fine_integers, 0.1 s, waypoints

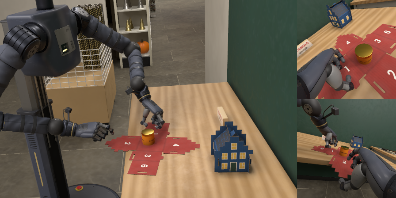R 301 -96 835, 50 45 -74, 84 -7 53, 42, tips 15 7 118, 15 86 119, 6 44 74, -10 40 66, -21 39 59. L 479 15 829, -8 -30 -95, -97 24 0, 27, tips 16 -18 106, 16 -76 107, 6 -44 74, -10 -40 66, -21 -39 60. Base. Camera 894 -1263 1555, -29 87 -39, 96 28 -7
30052,-9591,83478,19599,20971,11012,4223,1488,742,11842,1544,8580,11945,609,4351,7429,-1019,4027,6580,-2123,3939,5915,47932,1507,82852,17773,-22645,2774,2687,1606,-1777,10634,1644,-7567,10747,607,-4361,7429,-974,-4042,6623,-2143,-3917,5993,0,0,0

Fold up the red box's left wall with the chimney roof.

30024,-9629,82539,19697,20468,11686,4284,1491,697,11966,1540,8577,11948,611,4352,7439,-1026,4016,6577,-2157,3952,5835,47959,1437,82866,17777,-22647,2758,2707,1602,-1735,10642,1602,-7584,10744,609,-4362,7439,-976,-4044,6629,-2099,-3906,5932,22,0,5
